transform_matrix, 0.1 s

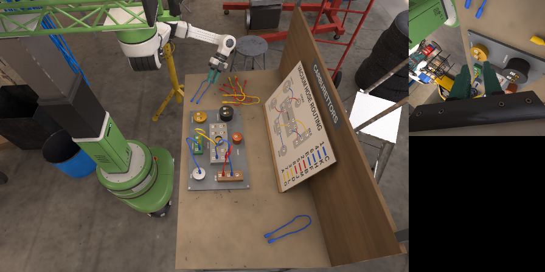R 571 254 173, -43 -54 -72, 79 15 -59, 26. Base. Camera 591 -746 1125, -5 55 -84, 100 0 -7
matrix: -0.426 0.793 -0.435 0.571 0.829 0.150 -0.539 0.254 -0.363 -0.590 -0.721 0.173; gripper: 0.026
base: 0.000 0.000 0.000

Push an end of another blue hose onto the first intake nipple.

matrix: -0.670 0.602 -0.434 0.562 0.721 0.388 -0.574 0.259 -0.177 -0.698 -0.694 0.169
